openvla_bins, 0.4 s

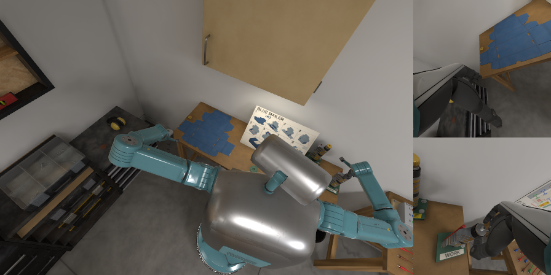R 829 227 1073, -4 56 83, 95 -23 21, 25, tips 16 19 107, 16 74 108, 7 44 67. L -224 39 1126, -5 70 71, -5 71 -70, 96, tips 15 12 123, 21 -106 124, 4 -106 125. Base. Camera 1149, 4 -57 -82

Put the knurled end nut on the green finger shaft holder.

129 127 127 128 128 128 67 128 128 128 128 128 128 128 128 131 128 128 128 128 128 128 255 128 128 128 128 128 128 128 128 128 128 128 128
